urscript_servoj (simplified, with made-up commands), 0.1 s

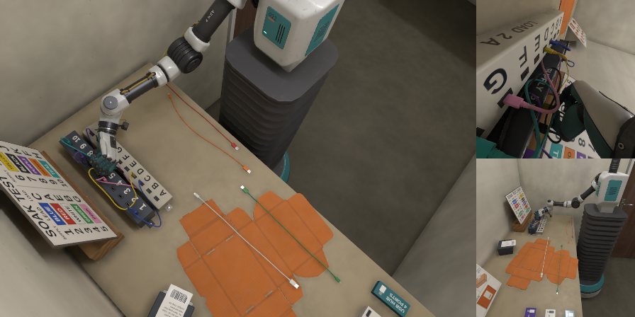R joints 33 10 55 77 -45 -149, 688 -198 917, 92 -2 -39, 4 100 5, 0, tips 16 40 106, 19 53 108, 6 45 63, -10 43 56, -22 42 51. Torso joints 458. Base. Camera 744 364 2041, -36 -20 -91, -67 73 11
servoj([0.5815, 0.1783, 0.9600, 1.3390, -0.7869, -2.5939])
rq_move(255)
set_thumb([0.016, 0.040, 0.106])
set_index([0.019, 0.053, 0.108])
set_middle([0.006, 0.045, 0.063])
set_ring([-0.010, 0.043, 0.056])
set_little([-0.022, 0.042, 0.051])
set_torso([0.458])
set_base([0.000, 0.000, 0.0000])

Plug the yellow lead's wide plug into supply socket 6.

servoj([0.5865, 0.1817, 0.9158, 1.3629, -0.7857, -2.6330])
set_thumb([0.019, 0.050, 0.099])
set_index([0.022, 0.040, 0.100])
set_base([0.000, 0.000, -0.0002])
